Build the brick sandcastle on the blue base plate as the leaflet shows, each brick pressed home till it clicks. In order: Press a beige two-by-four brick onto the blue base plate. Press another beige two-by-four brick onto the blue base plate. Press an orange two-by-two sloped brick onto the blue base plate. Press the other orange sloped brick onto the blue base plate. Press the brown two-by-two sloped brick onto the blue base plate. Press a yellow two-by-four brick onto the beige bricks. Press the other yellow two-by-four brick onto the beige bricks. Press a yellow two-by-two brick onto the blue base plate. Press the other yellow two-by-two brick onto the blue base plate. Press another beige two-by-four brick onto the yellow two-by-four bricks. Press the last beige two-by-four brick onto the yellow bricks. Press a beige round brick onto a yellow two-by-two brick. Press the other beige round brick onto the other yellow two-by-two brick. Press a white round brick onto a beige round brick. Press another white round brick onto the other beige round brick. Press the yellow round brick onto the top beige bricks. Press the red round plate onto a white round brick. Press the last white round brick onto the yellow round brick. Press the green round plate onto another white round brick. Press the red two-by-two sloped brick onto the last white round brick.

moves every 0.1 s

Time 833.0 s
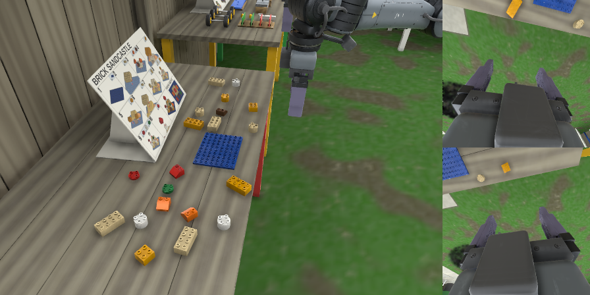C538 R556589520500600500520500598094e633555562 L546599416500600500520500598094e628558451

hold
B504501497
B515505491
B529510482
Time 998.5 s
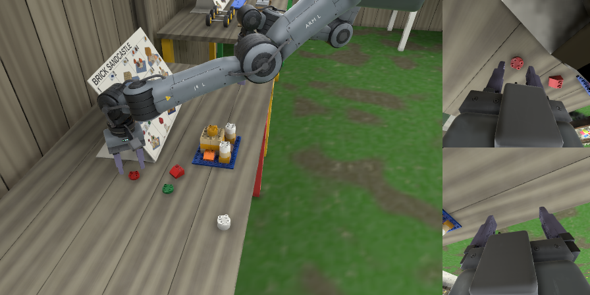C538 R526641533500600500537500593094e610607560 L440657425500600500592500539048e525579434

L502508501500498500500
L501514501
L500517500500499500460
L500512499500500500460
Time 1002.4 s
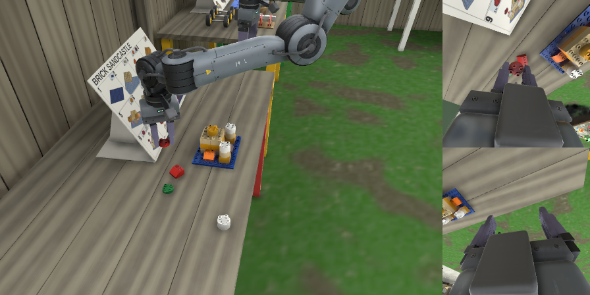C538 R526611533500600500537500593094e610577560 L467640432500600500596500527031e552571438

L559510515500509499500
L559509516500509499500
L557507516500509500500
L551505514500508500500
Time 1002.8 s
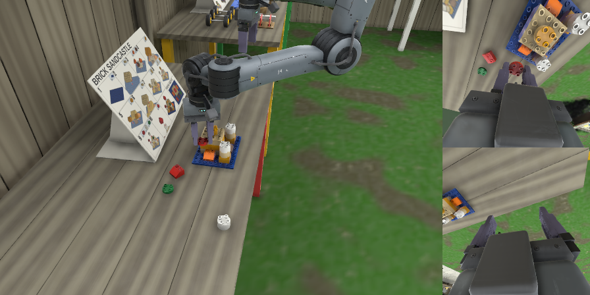C538 R526611533500600500537500593094e610577560 L493644438499600499599501514031e576580446

L542504511500506499500
L525505507500504499500
L511506504
L503504501
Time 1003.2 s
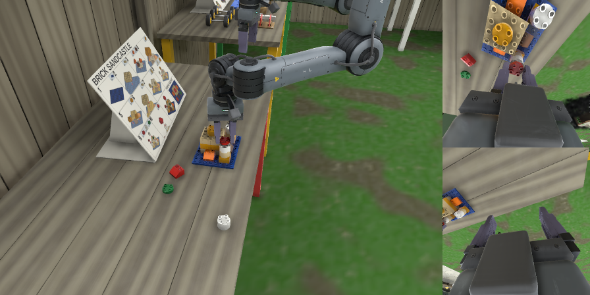C538 R526611533500600500537500593094e610577560 L506646442500600499600500508031e587581448

L500503500
hold
hold
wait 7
L500500501
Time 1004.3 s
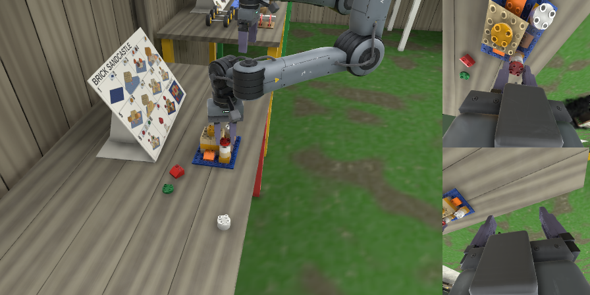C538 R526611533500600500537500593094e610577560 L506646442500600499600500508031e587581447

L501501501501501500500
L501502500
L500503500
L500505500
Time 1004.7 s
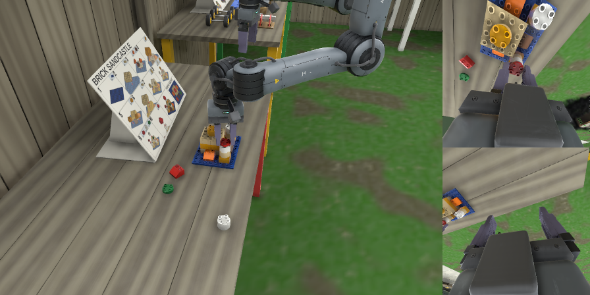C538 R526611533500600500537500593094e610577560 L506648442500600500600500507031e588581447

L501507500
L502508500
L503507500
hold
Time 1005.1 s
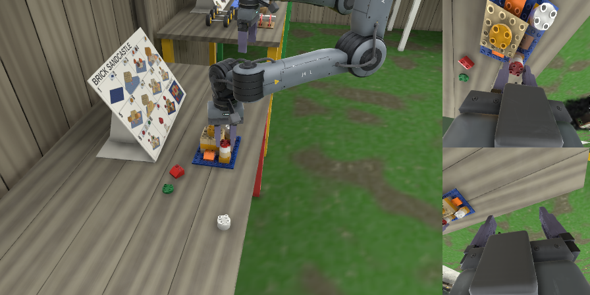C538 R526611533500600500537500593094e610577560 L506648442500600500600500507031e588580445

hold
hold
L502503500500500500510
L501500500500500500506
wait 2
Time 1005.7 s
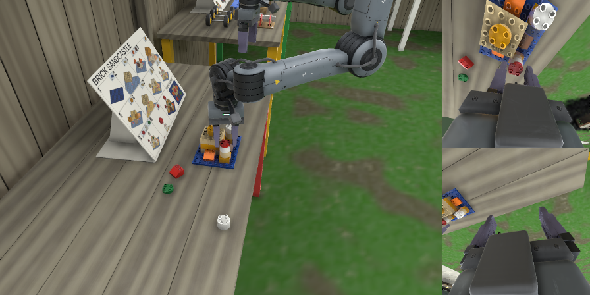C538 R526611533500600500537500593094e610577560 L507648442500600500600500507040e588581445

hold
hold
hold
hold
L499492500
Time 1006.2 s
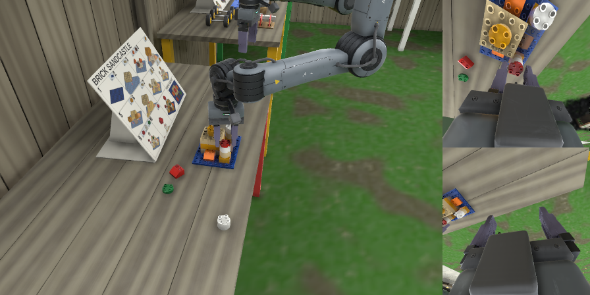C538 R526611533500600500537500593094e610577560 L507648442500600500600500507037e588581445

L499485498500499500511
L499488489500493500500
L500496476499486500500
L500499460499478500500
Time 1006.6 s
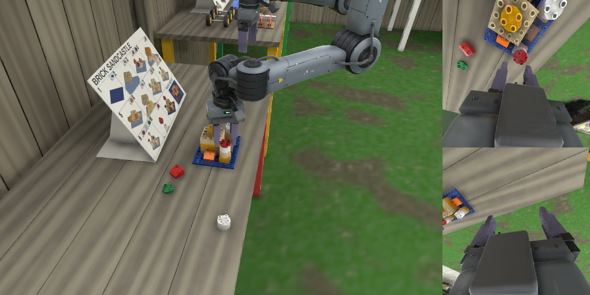C538 R526611533500600500537500593094e610577560 L506644434500600500597501522044e587581451

L500499448500471500500
L499500444500468500500
L499500443500467500500
L499500441500466500500
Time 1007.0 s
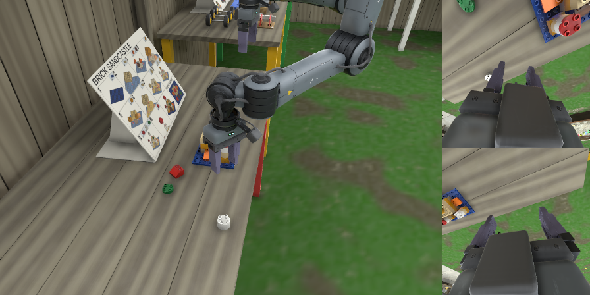C538 R526611533500600500537500593094e610577560 L506644409500600500575500566048e582580447

L499502442500466500500
L499514444499468500500
L499525449499471500500
L501528462499478500500
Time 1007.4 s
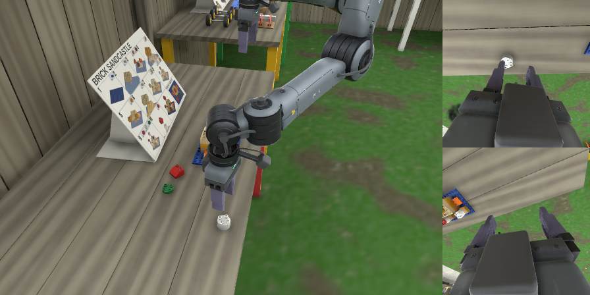C538 R526611533500600500537500593094e610577560 L505651386500600500536500593048e576578434

L500524476499487500500
L500516490499494500500
L500507498
hold
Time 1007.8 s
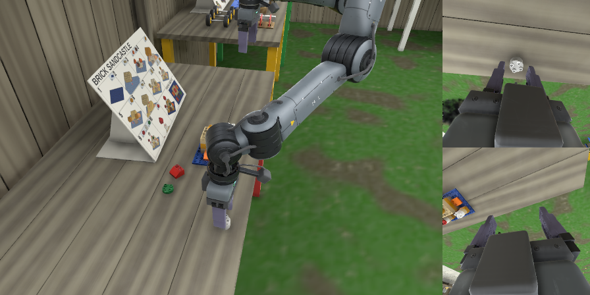C538 R526611533500600500537500593094e610577560 L505657381500600500528500596048e575576428

hold
hold
L501503500
L501506500
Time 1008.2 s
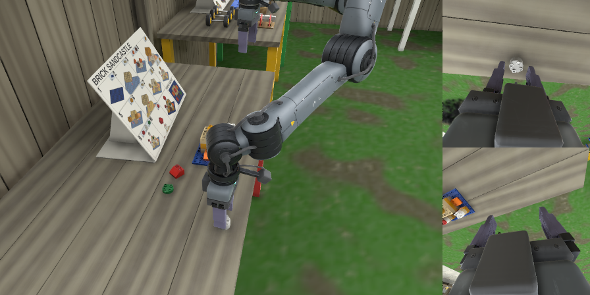C538 R526611533500600500537500593094e610577560 L505658381500600499528500596048e575576428

L501511500
L500514500500500500460
L500510500500500500460
L500505500500501500460
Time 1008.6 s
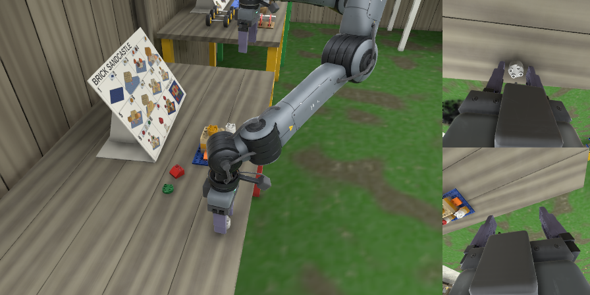C538 R526611533500600500537500593094e610577560 L505663382500600500529500596043e575576426

hold
L500501500500500500465
L500501500
hold
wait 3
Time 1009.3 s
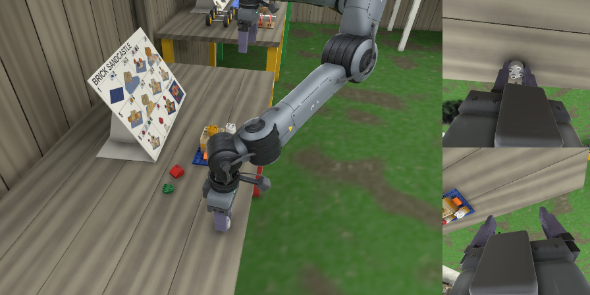C538 R526611533500600500537500593094e610577560 L505663381500600500529500596031e574575426

L500490501
L500478503
L499465512500502500500
L497456526501504500500
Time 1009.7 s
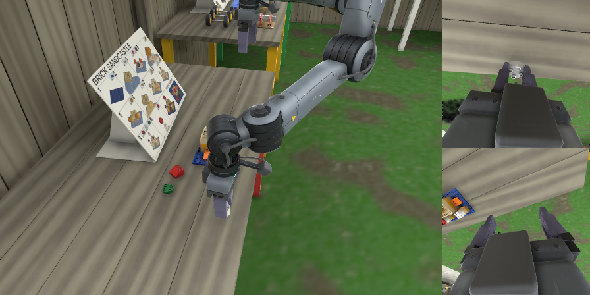C538 R526611533500600500537500593094e610577560 L505651385500600499531501595031e576577431

L494457543501507500500
L493464556500509499500
L492478563500510499500
L492492565500510500500
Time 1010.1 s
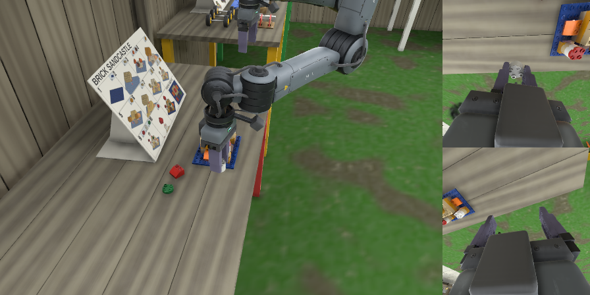C538 R526611533500600500537500593094e610577560 L502638410500600499543501590031e578580448

L492498565500511500500
L492500565501511500500
L491500565501510500500
L492501563501510500500
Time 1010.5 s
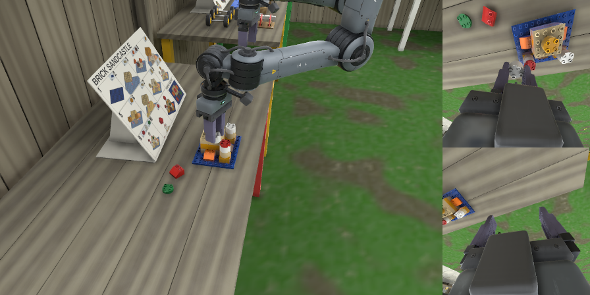C538 R526611533500600500537500593094e610577560 L499638439500600499557501582031e584581455

L493501555501509500500
L494501545501507500500
L496504528500505500500
L498507513
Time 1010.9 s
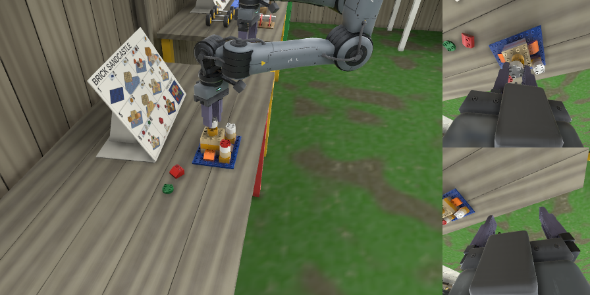C538 R526611533500600500537500593094e610577560 L497639456500600499565501576031e584581455

L499506504
L500503501
L500501500
hold
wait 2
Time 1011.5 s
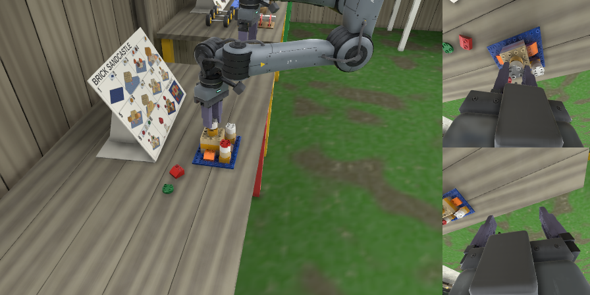C538 R526611533500600500537500593094e610577560 L497640456500600500565500576031e584581454

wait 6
L501501500
L501502500
L500504500
L500505500
